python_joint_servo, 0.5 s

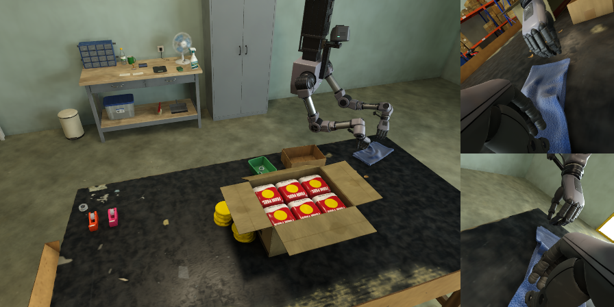R joints 18 -6 97 31 -98 -50, 501 -117 75, -9 9 -99, 46 89 4, 10, tips 15 35 124, 22 59 125, 5 59 125, -12 59 122, -31 61 110. L joints 39 -6 63 34 -94 -70, 593 99 76, -5 -6 -100, -18 98 -5, 10, tips 15 -34 124, 22 -60 126, 5 -59 125, -12 -60 122, -31 -60 110. Torso joints 649. Base. Camera 625 -2201 1340, -42 70 -59, 86 52 0
right.servo_j([0.314, -0.113, 1.688, 0.545, -1.712, -0.879])
right.gripper.move(0.010)
right.move_thumb(0.015, 0.035, 0.124)
right.move_index(0.022, 0.059, 0.125)
right.move_middle(0.005, 0.059, 0.125)
right.move_ring(-0.012, 0.059, 0.122)
right.move_little(-0.031, 0.061, 0.110)
left.servo_j([0.689, -0.110, 1.095, 0.599, -1.638, -1.219])
left.gripper.move(0.010)
left.move_thumb(0.015, -0.034, 0.124)
left.move_index(0.022, -0.060, 0.126)
left.move_middle(0.005, -0.059, 0.125)
left.move_ring(-0.012, -0.060, 0.122)
left.move_little(-0.031, -0.060, 0.110)
torso.move(0.649)
base.move(0.000, 0.000, 0.000)

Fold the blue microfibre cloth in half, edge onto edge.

right.servo_j([0.300, -0.104, 1.565, 0.550, -1.601, -0.957])
right.move_index(0.021, 0.059, 0.126)
right.move_middle(0.005, 0.060, 0.126)
left.servo_j([0.700, -0.097, 0.937, 0.610, -1.520, -1.308])
left.move_index(0.022, -0.060, 0.125)
left.move_little(-0.031, -0.061, 0.110)
